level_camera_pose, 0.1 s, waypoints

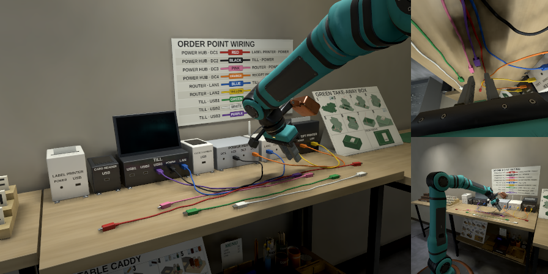R 266 261 959, 50 82 28, -49 0 87, 22. Camera 330, -1 19 98, 100 5 0
R567565490550582528451500587022

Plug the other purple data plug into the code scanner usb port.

R567566490550582527452500588022
